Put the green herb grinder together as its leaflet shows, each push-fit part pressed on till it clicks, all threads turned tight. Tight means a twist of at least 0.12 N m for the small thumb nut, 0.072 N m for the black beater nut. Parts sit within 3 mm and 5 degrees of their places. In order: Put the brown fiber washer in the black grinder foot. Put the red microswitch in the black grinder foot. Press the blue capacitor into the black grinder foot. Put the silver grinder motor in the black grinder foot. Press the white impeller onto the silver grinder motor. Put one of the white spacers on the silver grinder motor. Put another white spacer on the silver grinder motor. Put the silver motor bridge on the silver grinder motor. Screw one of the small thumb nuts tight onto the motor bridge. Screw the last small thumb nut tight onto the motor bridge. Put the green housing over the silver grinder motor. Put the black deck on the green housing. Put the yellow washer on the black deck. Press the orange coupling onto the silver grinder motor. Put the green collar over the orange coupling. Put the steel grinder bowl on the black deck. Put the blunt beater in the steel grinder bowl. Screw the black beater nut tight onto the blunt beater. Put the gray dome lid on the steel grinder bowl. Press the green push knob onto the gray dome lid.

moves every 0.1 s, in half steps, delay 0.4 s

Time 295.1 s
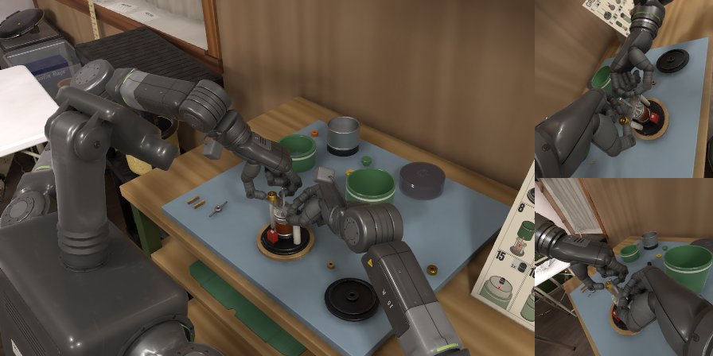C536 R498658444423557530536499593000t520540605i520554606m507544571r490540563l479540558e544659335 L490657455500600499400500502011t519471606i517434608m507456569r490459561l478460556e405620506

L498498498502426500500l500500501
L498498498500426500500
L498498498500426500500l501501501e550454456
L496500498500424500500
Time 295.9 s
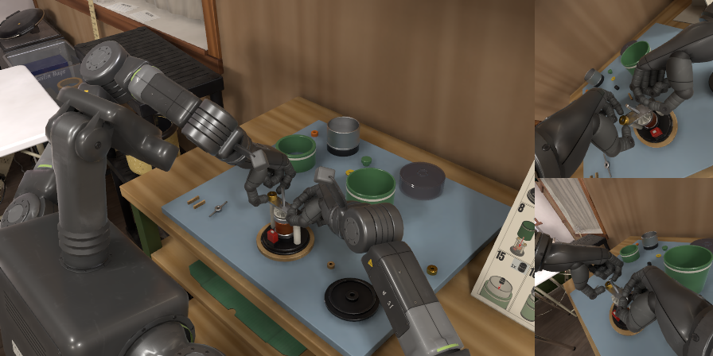C536 R498658444423557530536499593000t520540605i520554606m507544571r490540564l479540558e544658335 L490657455500600499433499426012t518472607i517434608m506457574r490460566l479461559e420603493

hold
L498498500
hold
hold
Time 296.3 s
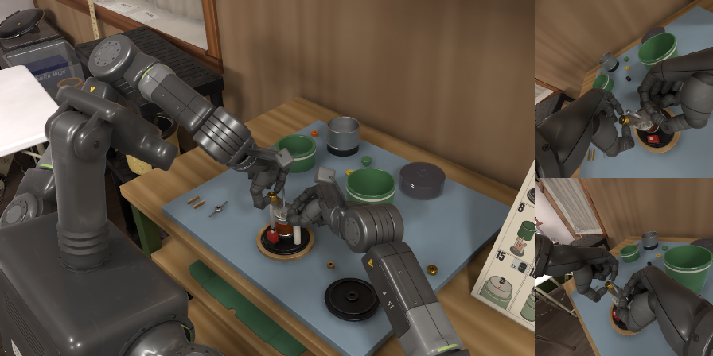C536 R498658444423557530536499593000t520540605i520554606m507544571r490540564l479540558e544659335 L490657454500600500448500414012t518472607i517434608m506457574r490460566l479461559e423602491

hold
hold
hold
hold
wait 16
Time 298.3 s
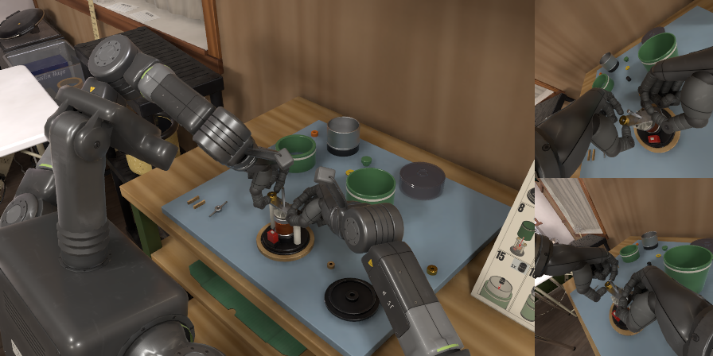C536 R498658444423557530536499593000t520540605i520554606m507544571r490540564l479540558e544659334 L490657455500600500448500415012t518472607i517434608m506457574r490460566l479461559e423602491

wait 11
Lt500497500i501503500
Lt500495500i501505500
hold
Li500505500
Lt500503500i500501500
Lt500494496i501508496m500500498r500500499l500500499
Lt501485491i503515490m500500497r500500497l500500497
Lt502480489i504520487m500500497
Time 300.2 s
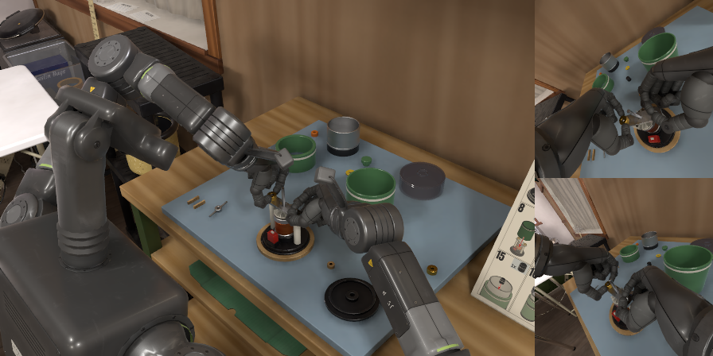C536 R498658444423557530536499593000t520540605i520554606m507544571r490540564l479540558e544659334 L490657455500600500448500415006t518468607i518438608m506457574r490460566l479461559e423602491

L498498500500502500500t502482490i504518488m500500497r500500497l501500497
L498498500500520500500t501485493i503517491m500500497r500500497
L500500500500538500500t501490495i502513493m500500497r500500497l501499498
L500500502500548500500t500491496i502511494m500500497r500500497l500500498
L500500500500550500500t499490495i502512493m500500497r500500497l500500498
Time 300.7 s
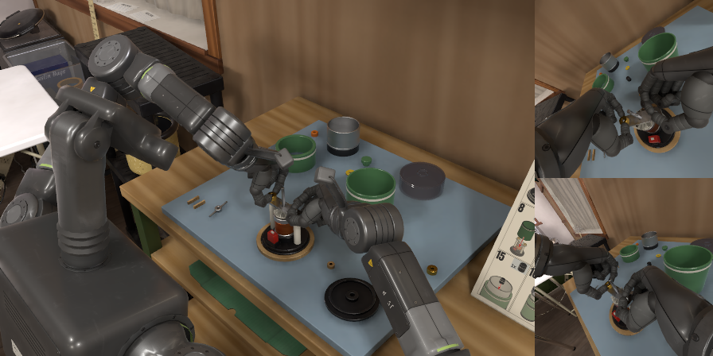C536 R498658444423557530536499593000t520540605i520554606m507544571r490540564l479540558e544659334 L490657455500600500448500415005t518467606i518439608m506457571r490460563l479461557e423602491

L500500500500550500500t499488494i503514492m500500497l500500498e463524528
L500500500500550500500t499485492i504516490m500500497r500499498l500499498
L500500500500550500500t499483491i504518489m500499498
L500500500498548498500t499481489i505520487m500499498l500499499
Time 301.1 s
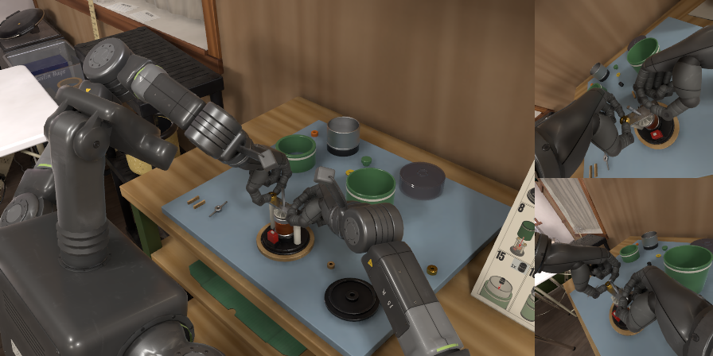C536 R498658444423557530536499593000t520540605i520554606m507544571r490540564l479540558e544659334 L490657455500600500428500431004t520467606i518439608m506457567r491460560l479460554e419605495

L500500500498538498500t499479487i505522485m500499499r499499499l500499499
L500500498500526500500
L500500496500520500500i505522484r499499499
L500500496500518500500t496479487r500498499l500499500
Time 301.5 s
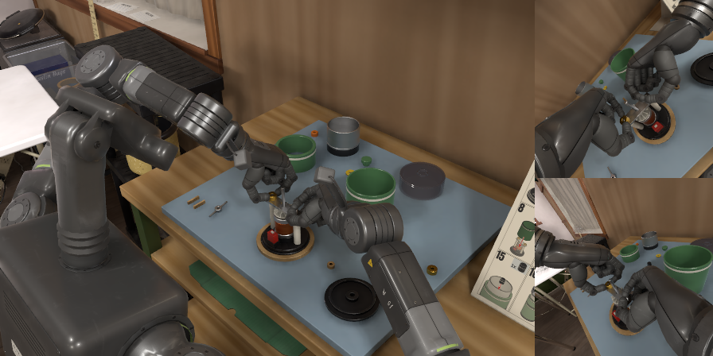C536 R498658444423557530536499593000t520540605i520554606m507544571r490540564l479540558e544659334 L490657455500600500407500462005t522467606i518439608m506456563r491459557l479459552e410612501

L498498500500494500500
R498514498 L498498500
hold
hold
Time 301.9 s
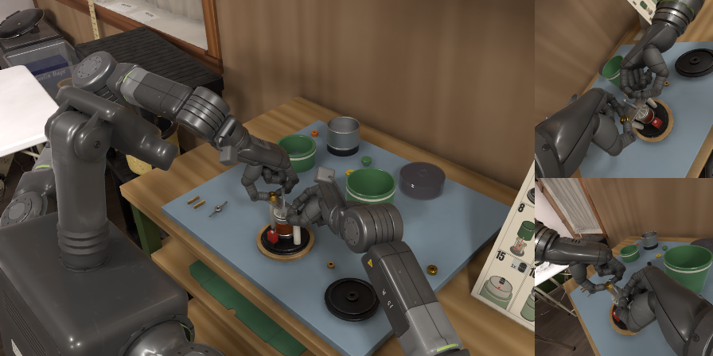C536 R498658444423557530536499593000t520539605i520553606m507544571r490540564l479540558e544659334 L490657455500600500403500478005t523467606i518439609m506455563r490458556l478458551e408615503

hold
hold
hold
hold
Lt498489494i503513493
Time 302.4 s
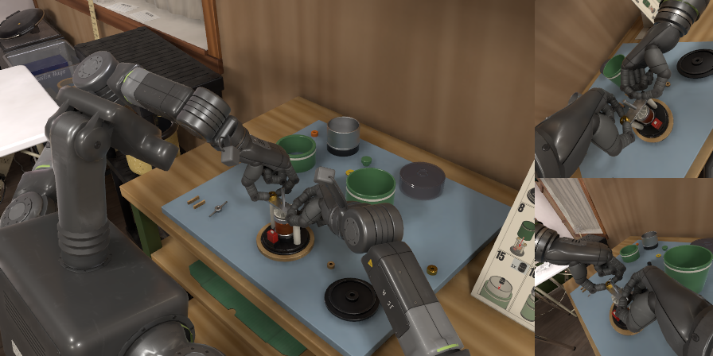C536 R498658444423557530536499593000t520539606i520554606m507544571r490540564l479540558e544659334 L490657455500600500404500472005t522467607i518439609m506455563r490457556l478458551e409614503

Lt501500500i500501500
Lt500501500i499499500
Lt500502500i499498500
Lt499503500i499498499
Lt500503500i500497500
Lt500503500i500496500
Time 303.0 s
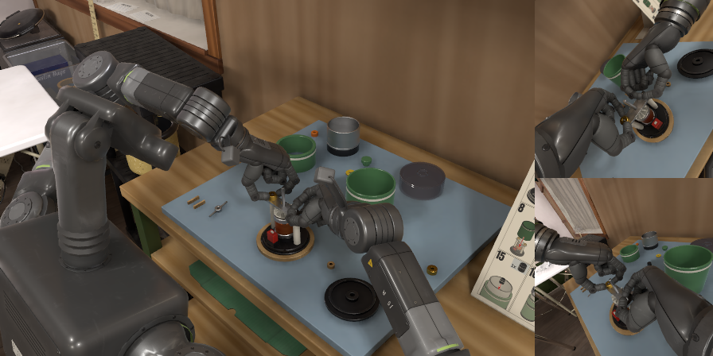C536 R498658444423557530536499593000t520539606i520554606m507544571r490540564l479540558e544659334 L490657455500600500404500472005t522467607i519439609m506455563r490457556l478458551e409614503

Lt499502500m500501502r500501502l500501501
Lt498501500i500499499m500501506r500502504l500502503
Lt497500500m500502507r500501503l501502506
L498498500500484500500t497500500m500501507r500501506l500501504
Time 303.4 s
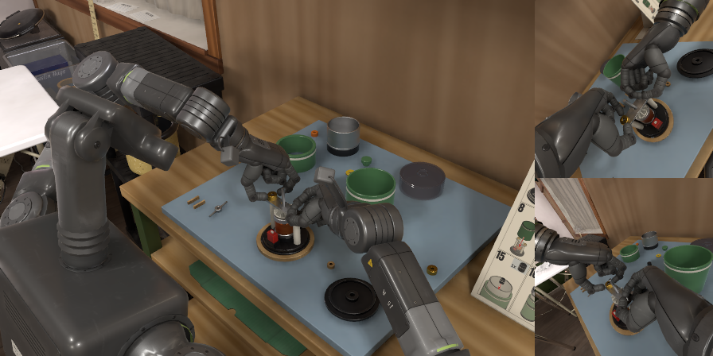C536 R498658444423557530536499593000t520539606i520554606m507544571r490540564l479540558e544659334 L490657455500600500404500472011t522471607i518435609m506455563r490457556l478458551e409614503

L498498498500458500500i500501500m500500505l500500502
L498498498500440500500r500501505l500500502
L498500498500432500500t499500500m500499502r500500502e546454460
L498500498500430500500r500500502
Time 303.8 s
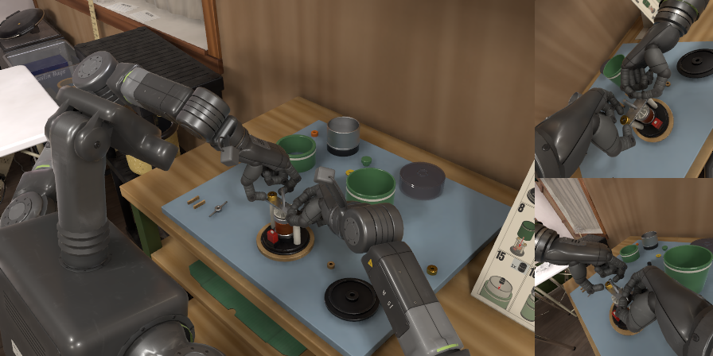C536 R498658444423557530536499593000t520539606i520554606m507544571r490540564l479540558e544659334 L490657455500600500404500471011t519471607i518434608m506457569r490459560l478460555e409615503

L498498498502428500500l501500501
L498498498502444500500
L498498500500470500500
L498498500l500501501
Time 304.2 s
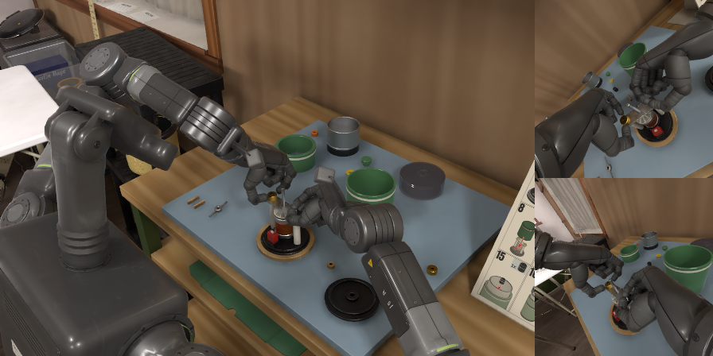C536 R498658444423557530536499593000t520539606i520554606m507544571r490540564l479540558e544659334 L490657455500600499424500435011t518471607i518434608m506457574r490460565l478460558e415608498

hold
hold
hold
hold
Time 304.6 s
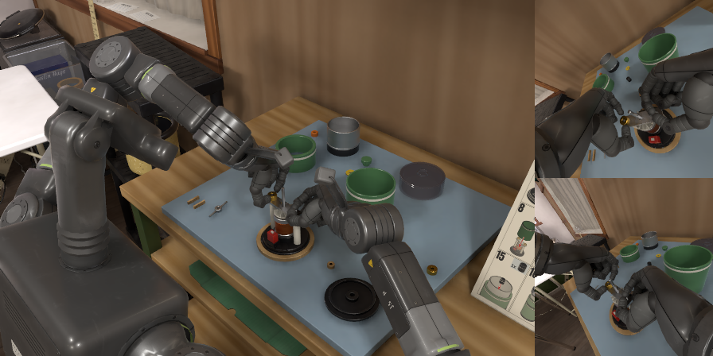C536 R498658444423557530536499593000t520539605i520554606m507544571r490540564l479540558e544658334 L490657455500600500448500414011t517471607i518434608m506456574r490460566l479460559e423603492

hold
hold
hold
hold
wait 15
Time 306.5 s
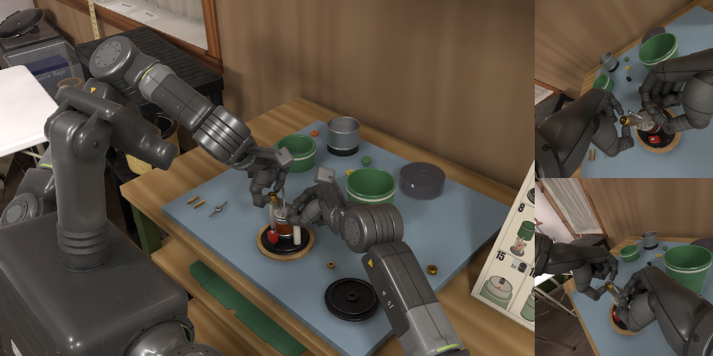C536 R498658444423557530536499593000t520539606i520554606m507544571r490540564l479540558e544658334 L490657455500600500448500415011t517471607i518434608m506456574r490460566l478461559e423603492

hold
hold
hold
hold
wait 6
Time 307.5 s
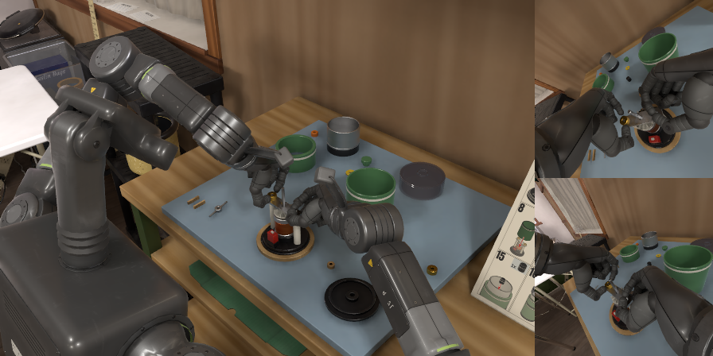C536 R498658444423557530536499593000t520539605i520554606m507544571r490540564l479540558e544658334 L490657455500600500448500415011t517471607i518434608m506456574r490460566l478461559e423603492

hold
hold
hold
hold
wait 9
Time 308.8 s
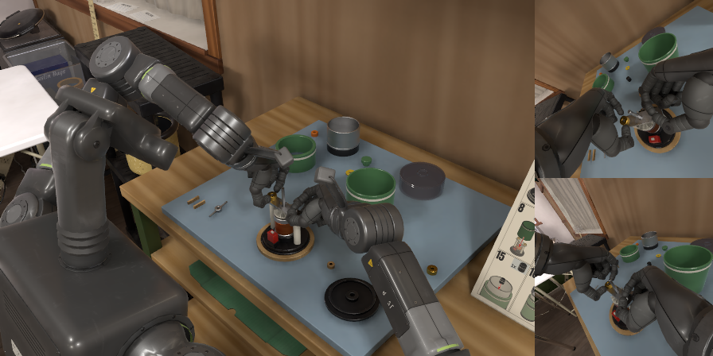C536 R498658444423557530536499593000t520539605i520554606m507544571r490540564l479540558e544658334 L490657455500600500448500415011t517471607i518434608m506456574r490460566l478461559e423603492

hold
hold
hold
hold
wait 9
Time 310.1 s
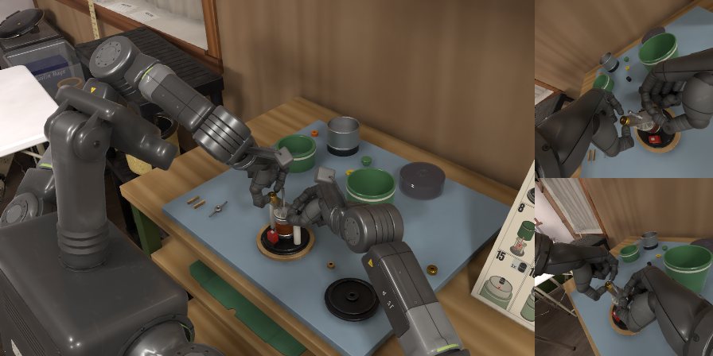C536 R498658444423557530536499593000t520539605i520554606m507544571r490540564l479540558e544658334 L490657455500600500448500415011t517471607i518434608m506456574r490460566l478461559e423603492

hold
hold
hold
hold
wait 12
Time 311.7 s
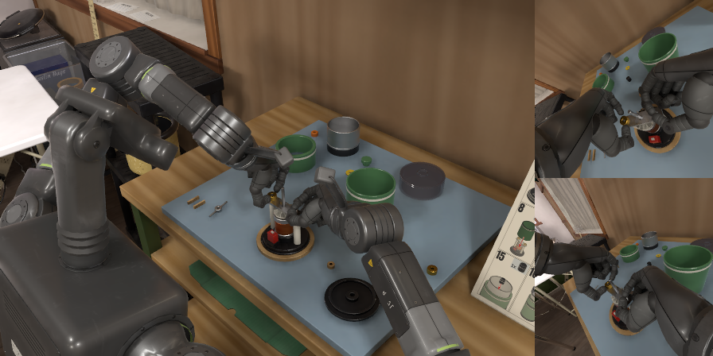C536 R498658444423557530536499593000t520539605i520554606m507544571r490540564l479540558e544658334 L490657455500600500448500415011t517471607i518434608m506456574r490460566l478461559e423603492

hold
hold
hold
hold
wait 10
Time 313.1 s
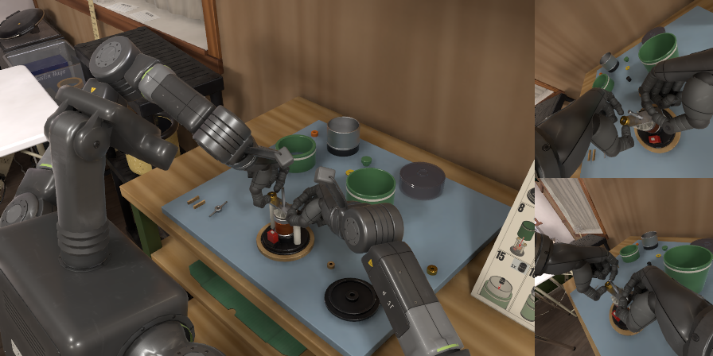C536 R498658444423557530536499593000t520540605i520554606m507544571r490540564l479540558e544658334 L490657455500600500448500415011t517471607i518434608m506456574r490460566l478461559e423603492

hold
hold
hold
hold
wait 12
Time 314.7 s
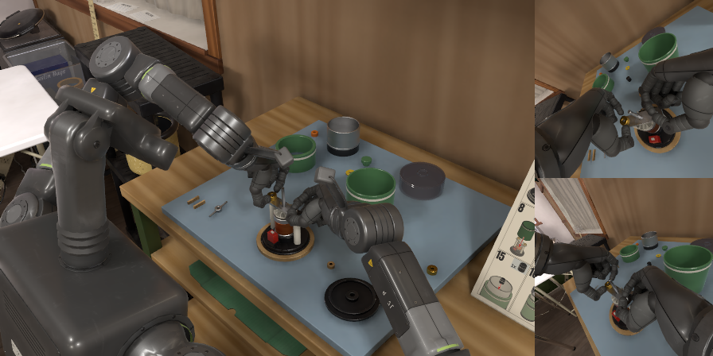C536 R498658444423557530536499593000t520540605i520554606m507544571r490540564l479540558e544658334 L490657455500600500448500415011t517471607i518434608m506456574r490460566l478461559e423603492

hold
hold
hold
hold
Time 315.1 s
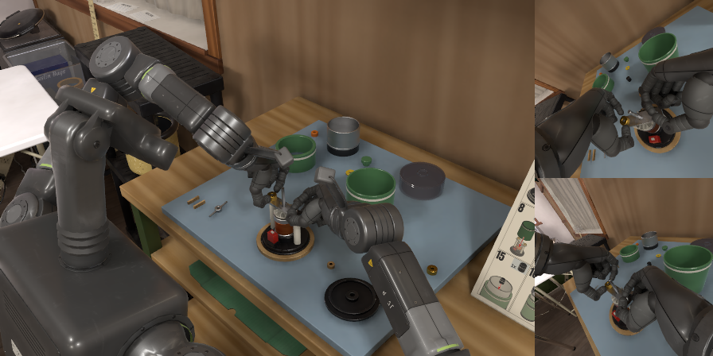C536 R498658444423557530536499593000t520539605i520554606m507544571r490540564l479540558e544658334 L490657455500600500448500415011t517471607i518434608m506456574r490460566l478461559e423603492

hold
hold
hold
hold
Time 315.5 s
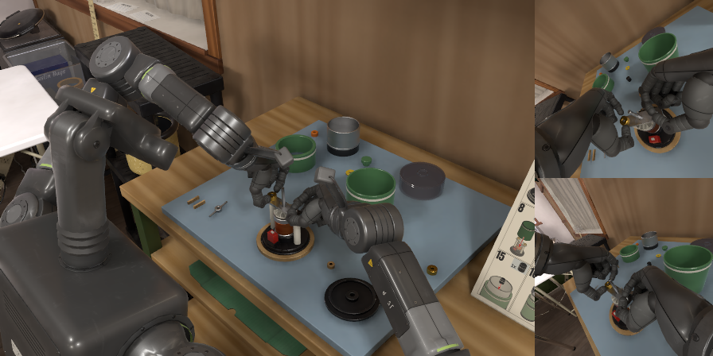C536 R498658444423557530536499593000t520539606i520554606m507544571r490540564l479540558e544658334 L490657455500600500448500415011t517471607i518434608m506456574r490460566l478461559e423603492

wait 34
L498500498
L498502498
hold
hold
hold
hold
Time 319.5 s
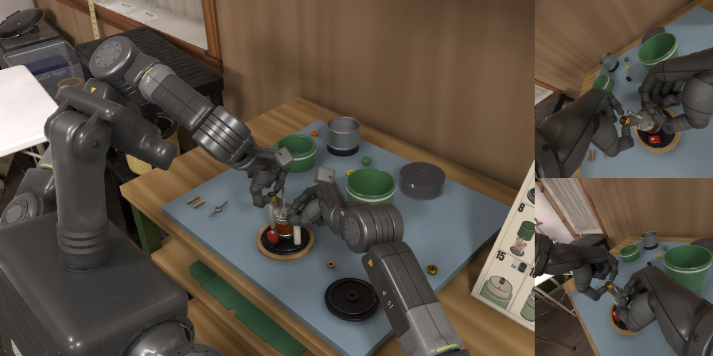C536 R498658444423557530536499593000t520540605i520554606m507544571r490540564l479540558e544658334 L490657455500600500448500415011t517471607i518434608m506456574r490460566l478461559e423603491

hold
Li500501500
Lt500495500i500505500
hold
Li500505500
Lt500502499i500501499
Lt501490494i502512493m500500498r500500498l500500499
Lt503479487i505521486m500500497r500500497l501500497
Lt503479488m500500497r500500497
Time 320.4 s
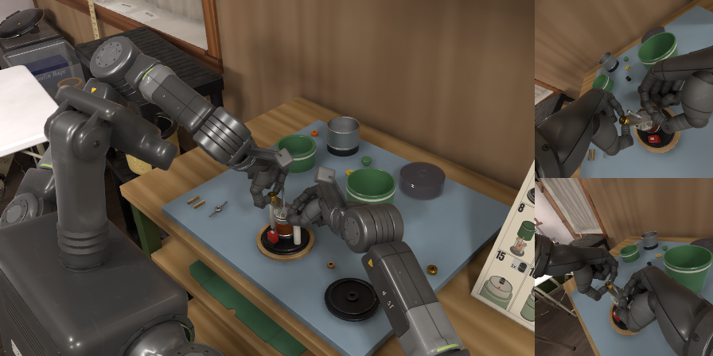C536 R498658444423557530536499593000t520540605i520554606m507544571r490540564l479540558e544658334 L490657455500600500448500415006t517468607i518438609m506456574r490460566l478461559e423603491

Lt502480489m500500497r500500497l501499497
Lt503478487i505523485m500500497r500500497
Lt504476484i506525482m500500497r500500497l500499498
Lt504473481i507527479m500500497r500500497l500500498
Lm500500497l500500498
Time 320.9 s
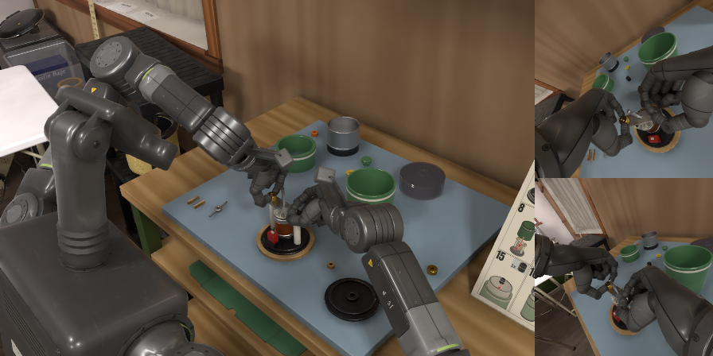C536 R498658444423557530536499593000t520540605i520554606m507544571r490540564l479540558e544658334 L490657455500600500448500415004t517467606i518439608m506456570r490460562l479461556e423603491

Lm500500497r500499497l500499498
Lt504474481m500500497l500499498
hold
Lm500499499r499499499l500499499
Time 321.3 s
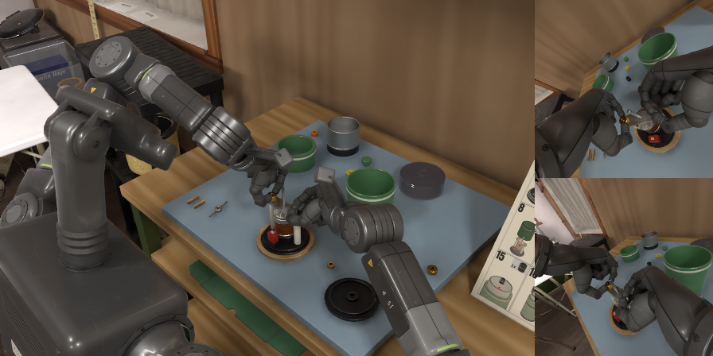C536 R498658444423557530536499593000t520540605i520554606m507544571r490540564l479540558e544658334 L490657455500600500448500415004t518466606i518439608m506456567r490460559l479460554e423603491

L500500500500504500500
L500500500500522500500
L500500500500540500500m500499499r500498499
L500500500500548500500
L502500500500550500500e465524528
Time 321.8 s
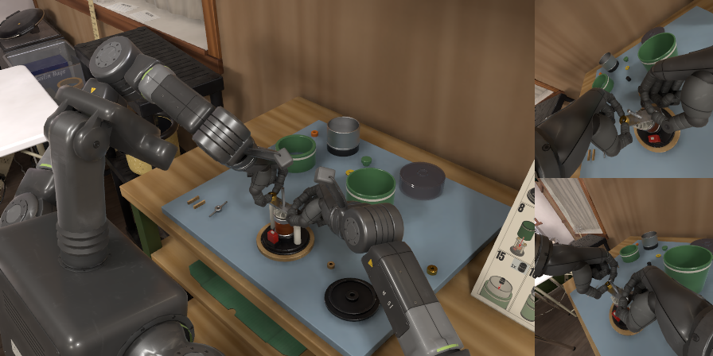C536 R498658444423557530536499593000t520540606i520554606m507544571r490540564l479540558e544658334 L490657455500600500447500415004t518466606i518439609m506456563r490458557l478459551e423603492

L502500498500552500500
L502500498500546500500
L502500496500528500500
L502500496500512498500
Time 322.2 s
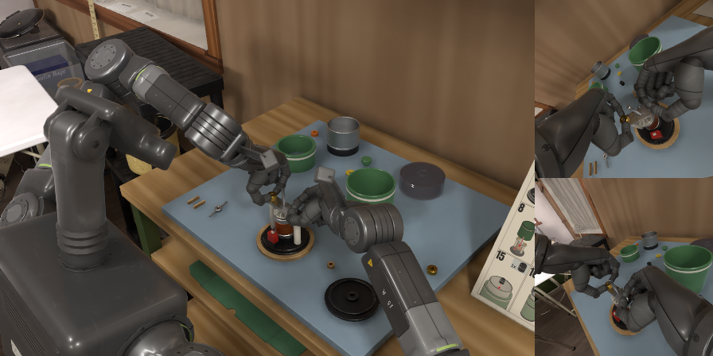C536 R498658444423557530536499593000t520540605i520554606m507544571r490540564l479540558e544659334 L489657455500600500427500431004t521466606i518439608m506455562r490457556l478458551e417607497

hold
L500498498500500500500
hold
hold
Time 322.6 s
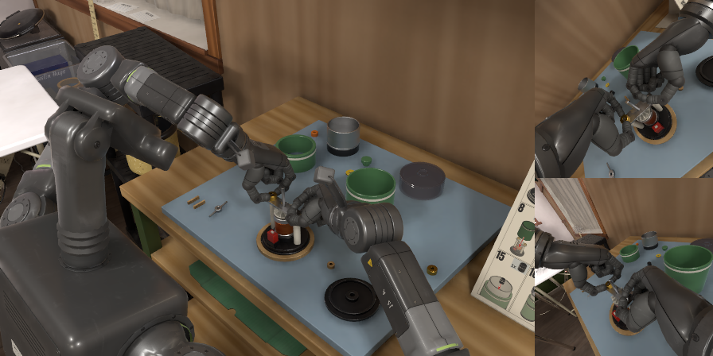C536 R498658444423557530536499593000t520540605i520553606m507544571r490540564l479540558e544659334 L490657455500600500413500451004t522466606i518439608m506455562r490457556l478458551e413611500

Lt499475482i507527478
hold
hold
hold
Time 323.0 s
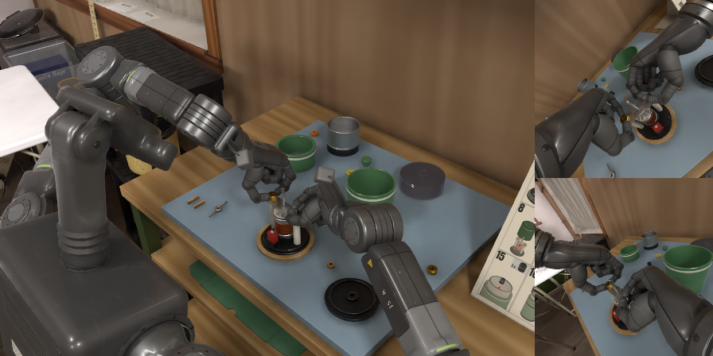C536 R498658444423557530536499593000t520540605i520553606m507544571r490540564l479540558e545659334 L490657455500600500413500451004t522466606i518439608m506455562r490457556l478458551e412611500

hold
hold
Lt498475482i507527477
hold
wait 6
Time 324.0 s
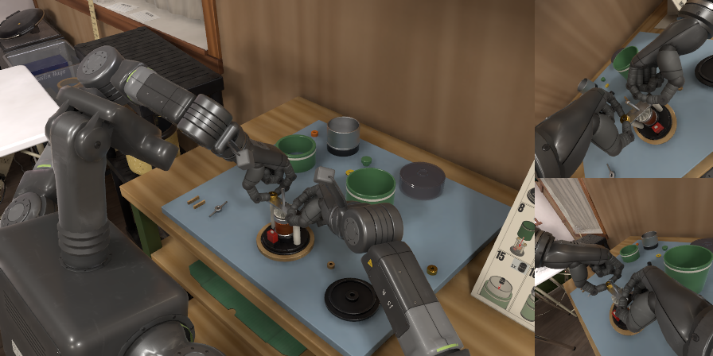C536 R498658444423557530536499593000t520539606i520553606m507544571r490540564l479540558e545659334 L490657455500600500413500451004t521466606i518439608m506455562r490457556l478458551e412611500

hold
hold
hold
hold
hold
Lt498475482i507528476
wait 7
Lt497475482
hold
hold
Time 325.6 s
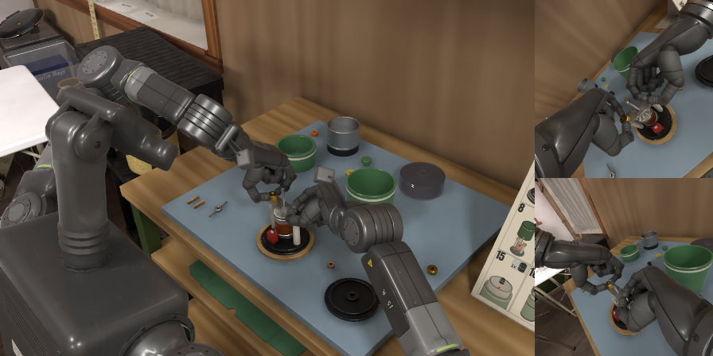C536 R498658444423557530536499593000t520539606i520553606m507544571r490540564l479540558e544659334 L490657455500600500413500451004t521466606i518439608m506455562r490457556l478458551e413611500

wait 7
L498498498500516500500
L498498498500528500500
L498498498500536500500
L498498498500536500500t497476483i507529475
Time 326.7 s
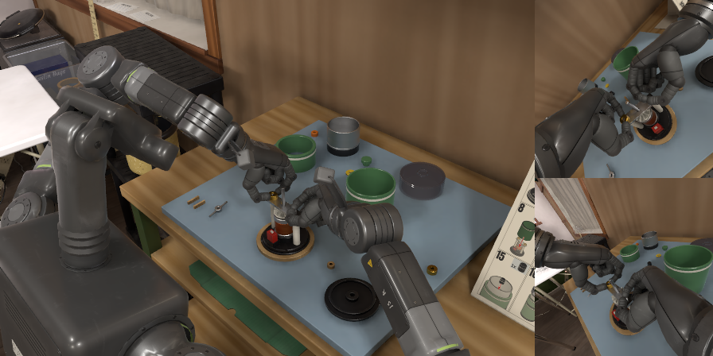C536 R498658444423557530536499593000t520539606i520553606m507544571r490540564l479540558e544659334 L490657455500600500413500451004t520465606i518438608m506455562r490457556l478458551e413611500

L498498498500538500500
L498498498500536500500
L498498498500524500500
hold
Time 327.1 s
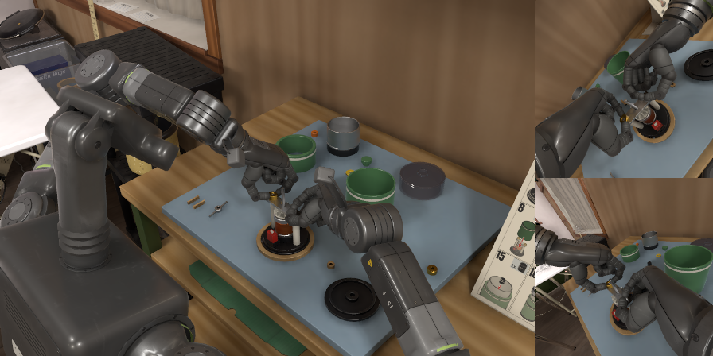C536 R498658444423557530536499593000t520539606i520553606m507544571r490540564l479540558e544659334 L490657455500600500405500469004t520465607i518438609m506455562r490457556l478458551e409615503

hold
hold
hold
hold
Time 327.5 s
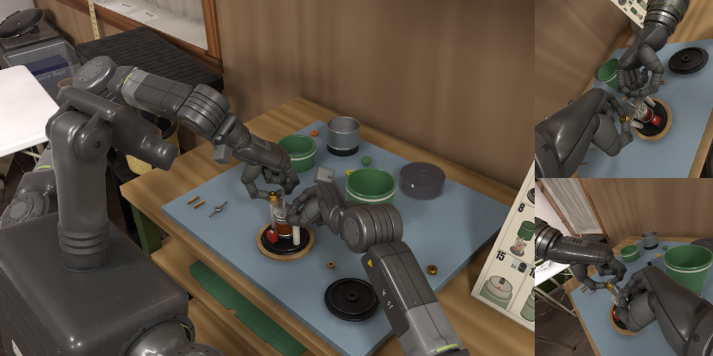C536 R498658444423557530536499593000t520539606i520553606m507544571r490540564l479540558e544659334 L490657455499600500401499484004t519465607i518438609m506455562r490457556l478458551e407618504

hold
hold
hold
hold
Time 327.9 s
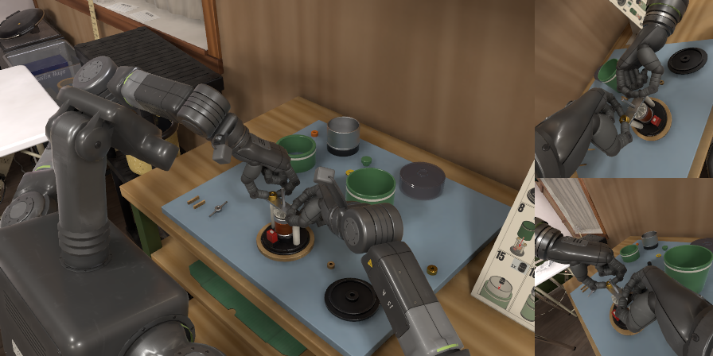C536 R498658444423557530536499593000t520539606i520553606m507544572r490540564l479540558e544659334 L490657455499600500401499485004t518465607i518438609m506455562r490457556l478458551e407618504

hold
hold
hold
hold
